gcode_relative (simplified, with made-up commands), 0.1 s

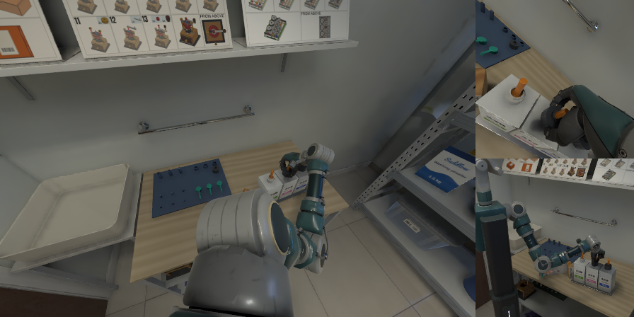R -132 -615 180, 0 2 -100, 50 -86 -1, 38, tips 14 18 124, 24 71 125, 7 71 125, -10 41 61, -21 40 55. Base. Head -84 45. Camera 56 -86 779, 7 -70 -71, -99 -10 0

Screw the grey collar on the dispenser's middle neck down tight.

G91 G1 X-1.2 Y-0.2 Z-0.2 A0.0 B0.0 C-11.6 S22.8
M100 (ring) 0.0 0.0 -1.2
M100 (little) 0.1 0.3 -1.0
